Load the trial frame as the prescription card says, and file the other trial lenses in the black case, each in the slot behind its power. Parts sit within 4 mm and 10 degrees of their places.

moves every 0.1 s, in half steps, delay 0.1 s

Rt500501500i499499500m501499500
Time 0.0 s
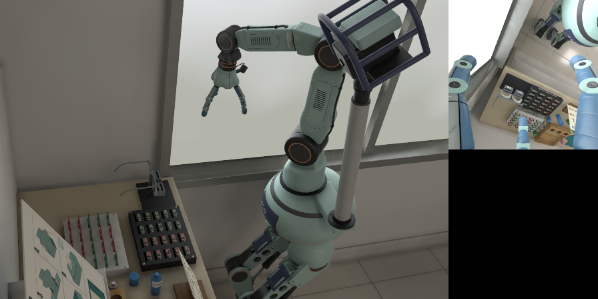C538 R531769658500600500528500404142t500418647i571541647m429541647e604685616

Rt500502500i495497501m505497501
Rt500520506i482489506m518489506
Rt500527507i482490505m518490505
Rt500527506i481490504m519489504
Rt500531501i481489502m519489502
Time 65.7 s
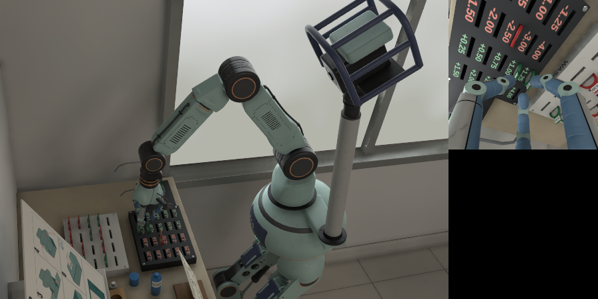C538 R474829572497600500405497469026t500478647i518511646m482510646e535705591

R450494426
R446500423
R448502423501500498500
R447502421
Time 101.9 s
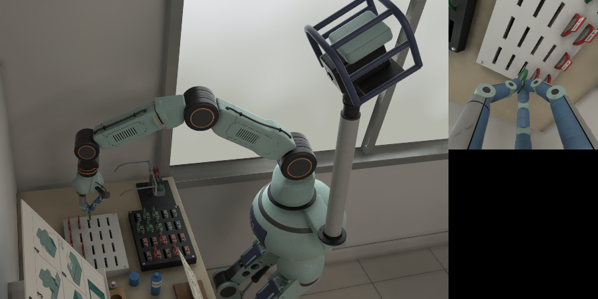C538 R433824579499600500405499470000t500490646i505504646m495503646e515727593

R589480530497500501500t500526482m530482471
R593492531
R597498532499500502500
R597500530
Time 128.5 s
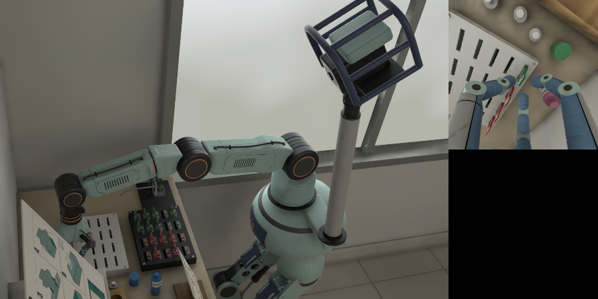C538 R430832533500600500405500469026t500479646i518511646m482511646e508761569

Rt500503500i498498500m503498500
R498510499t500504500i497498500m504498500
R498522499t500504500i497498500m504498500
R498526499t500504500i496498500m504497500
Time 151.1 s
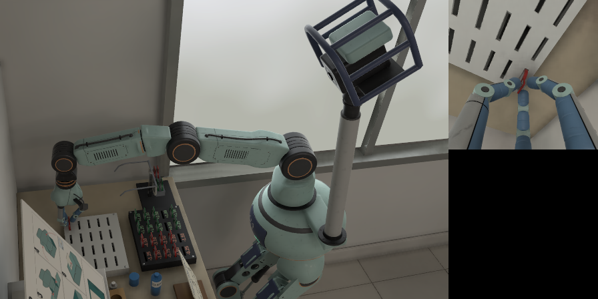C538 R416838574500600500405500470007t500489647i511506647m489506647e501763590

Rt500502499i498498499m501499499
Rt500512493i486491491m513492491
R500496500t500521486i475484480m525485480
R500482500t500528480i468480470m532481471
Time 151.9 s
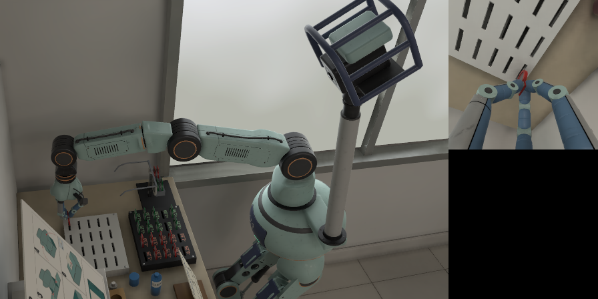C538 R417828574500600500405500470000t500492646i506505645m496505644e502756590

R557460478
R573476472499500502500
R585490468
R594498466499500502500
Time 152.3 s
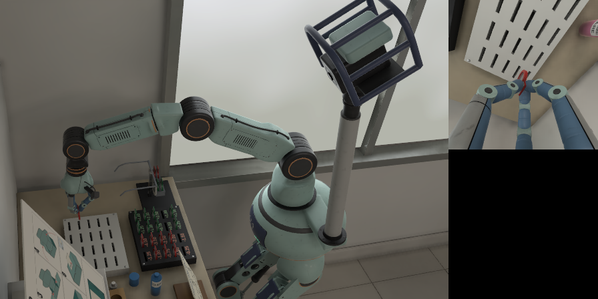C538 R433820567498600499405498469000t500492646i506505645m496505644e514730588

R597500465
R597500465498500499500
R595500464498500499500
R597500463
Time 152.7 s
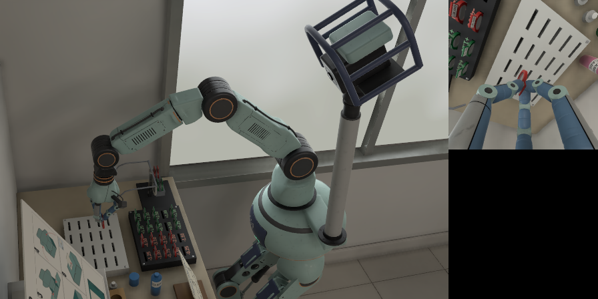C538 R451820560496600498405496470000t500492646i506505645m496505644e527714585

R595500464500498500500
R592502466497498501500
R595506464
R578522472
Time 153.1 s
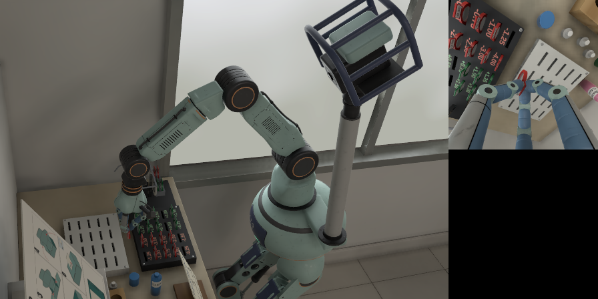C538 R472821552495600497405494469000t500492646i506505645m496505644e538705584

R545546483500500500500
R519556491
R507544498
R502526501
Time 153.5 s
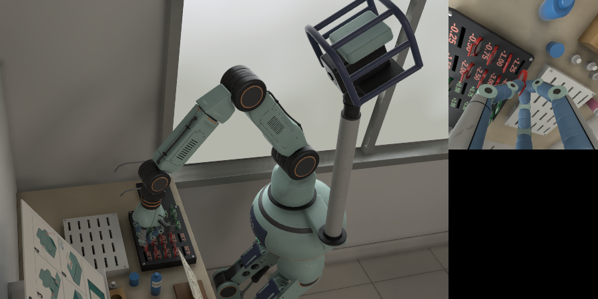C538 R481830549495600497405494469000t500492646i506505645m496505644e537707581

hold
hold
hold
R499504497500502500500
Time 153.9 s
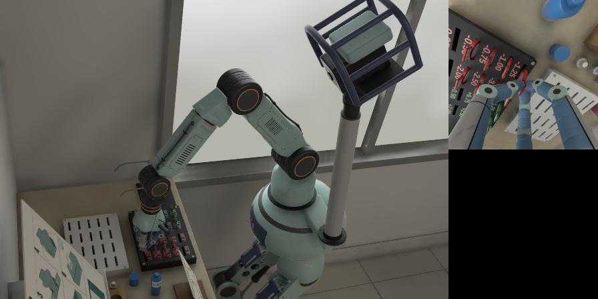C538 R481832549495600497405494469000t500492646i506505645m496505644e536707581

R499510496
R501516498
R500520500
R500522500
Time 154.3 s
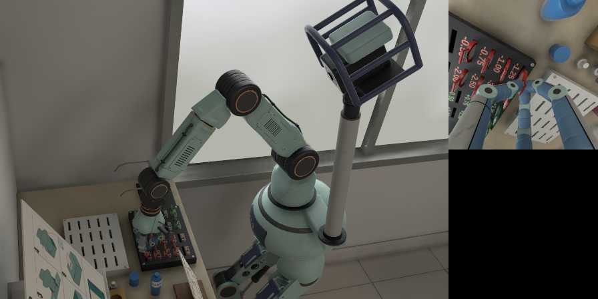C538 R481835549495600497405494470000t500492646i506505645m496505644e535709579

R500522500499500502500
hold
R500504500
hold
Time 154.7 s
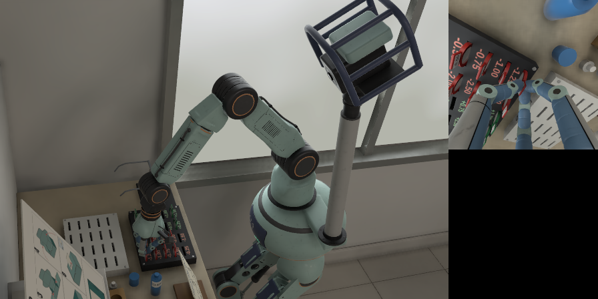C538 R481838549494600497405493470000t500492646i506505645m496505644e534710579

hold
Rt500520488i477485481m522485482
R500500500500502500500t500507496i491494495m508495495
Rt500499500i501500500m499500500
R498500499t500497500i503501500m497502500
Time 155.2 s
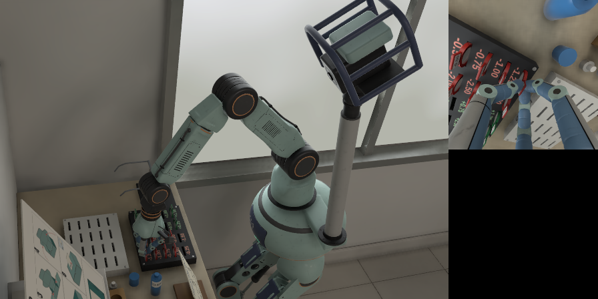C538 R481838549494600497405493470000t500491646i506505646m495506645e534710579

R498500499500498500500t500496500i504502500m496502500
R496496499t500483500i514507500m485507501
R494478498t500468499i526514501m475513502
R494456498t500473500i525513501m475512502
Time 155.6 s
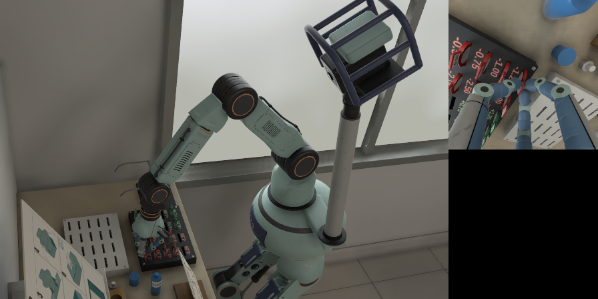C538 R481837548494600497405494470019t500480647i514509646m487510645e534710579

R505434510501500498500t500484500
R519420527m491504500
R534422546501500496500
R546432560
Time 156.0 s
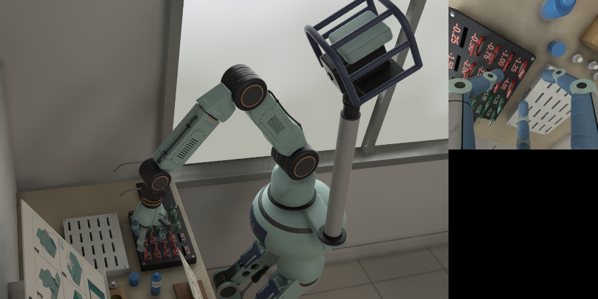C538 R484821554495600497405495469066t500458647i535521647m465520647e544700586

R554444569503500497500
R557454574504500495500
R558460577
R559466579503500497500
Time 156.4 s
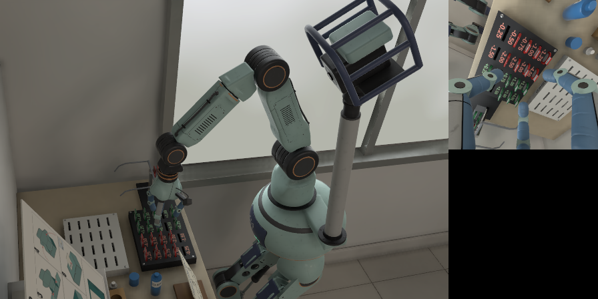C538 R495811568497600498405497469067t500458647i536521647m465521647e559691596

R559470575503500497500
R554476569504500495500
R538484552
R523490532
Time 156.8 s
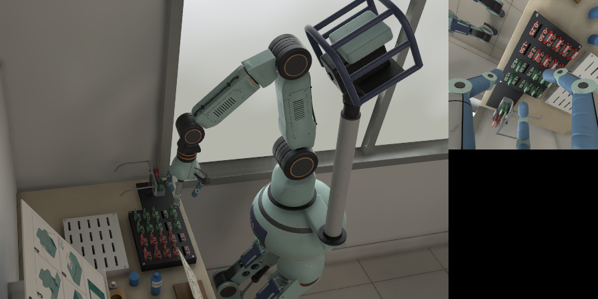C538 R508804584499600499405499469067t500458647i536521647m465521647e572686602

R512496516
hold
hold
hold
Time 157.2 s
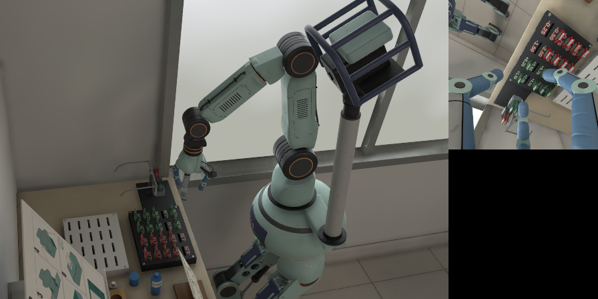C538 R509804586500600500405500469067t500458647i536521647m465521647e574686602

hold
hold
hold
hold
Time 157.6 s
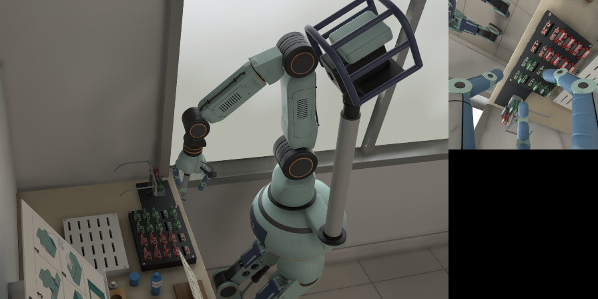C538 R509804586500600500405500469067t500458647i536521647m465521647e574686602

hold
hold
hold
hold
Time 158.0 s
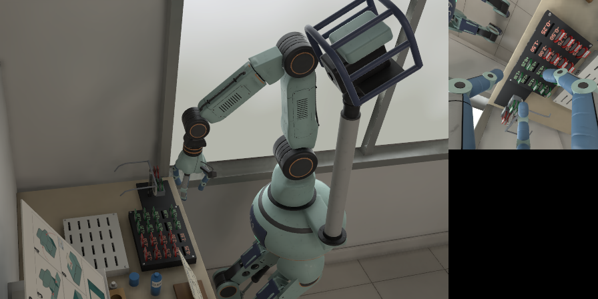C538 R509804586500600500405500469067t500458647i536521647m465521647e574686602

done
